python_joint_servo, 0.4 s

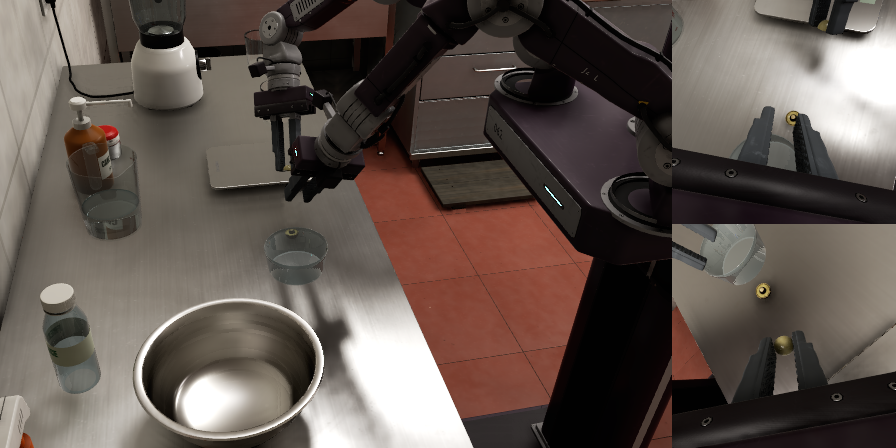R joints 32 71 59 35 73 72, 497 -293 84, 6 62 -79, 86 -44 -27, 20. L joints -29 51 94 75 16 52, 501 -143 115, 29 -48 -83, -96 -12 -27, 23. Torso joints 799. Camera 672 862 786, -19 -79 -59, -98 21 2
right.servo_j([0.564, 1.238, 1.033, 0.618, 1.269, 1.256])
right.gripper.move(0.020)
left.servo_j([-0.513, 0.890, 1.640, 1.314, 0.286, 0.907])
left.gripper.move(0.023)
torso.move(0.799)

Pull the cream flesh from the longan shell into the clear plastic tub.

right.servo_j([0.564, 1.237, 1.035, 0.618, 1.268, 1.255])
right.gripper.move(0.019)
left.servo_j([-0.415, 0.839, 1.875, 2.089, 0.489, 0.048])
left.gripper.move(0.034)
